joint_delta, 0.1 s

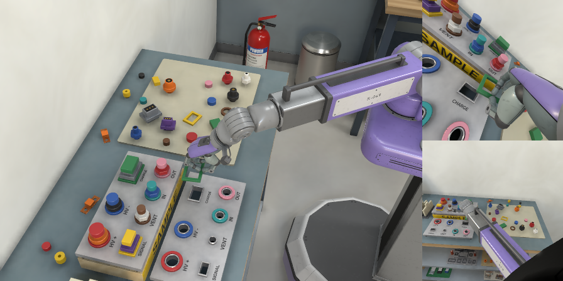R joints -45 90 106 -22 -65 44, 559 440 85, -7 -1 -100, 99 11 -7, 0, tips 17 38 104, 20 55 103, 7 33 77, -8 29 70, -17 31 62. Torso joints 696. Base. Camera 230 1204 1086, 25 -64 -72, -93 -38 1

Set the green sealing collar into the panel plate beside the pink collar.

R471482508491510529501t501503498i500498499m500500500r500500499l501500501 B500500500
